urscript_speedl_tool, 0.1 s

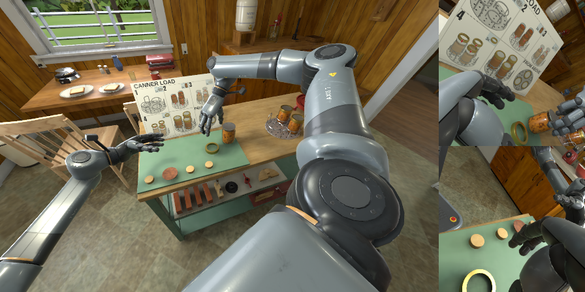R -26 415 519, 0 100 0, -64 0 -77, 86, tips 17 -5 124, 28 98 125, 6 98 124, -13 40 67. L -237 398 400, 98 12 15, 18 -31 -93, 88, tips 17 6 124, 28 -99 125, 6 -99 125, -17 -99 121. Base. Head -37 46. Camera 564, 0 72 69, 100 0 0

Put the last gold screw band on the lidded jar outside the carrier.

speedl(in_tool([-0.008, 0.031, 0.223, 0.01, 0.02, -0.51]), a=5) # right
rq_move(27) # right
set_thumb([0.000, 0.000, 0.000]) # right
set_index([0.000, 0.000, 0.000]) # right
set_middle([0.000, 0.000, 0.000]) # right
set_ring([0.000, 0.000, 0.000]) # right
speedl(in_tool([0.000, 0.000, 0.000, 0.00, 0.00, 0.00]), a=5) # left
rq_move(21) # left
set_thumb([0.000, 0.000, 0.000]) # left
set_index([0.000, 0.000, 0.000]) # left
set_middle([0.000, 0.000, 0.000]) # left
set_ring([0.000, 0.000, 0.000]) # left
set_base([0.000, 0.000, 0.00])
set_head([0.00, 0.00])
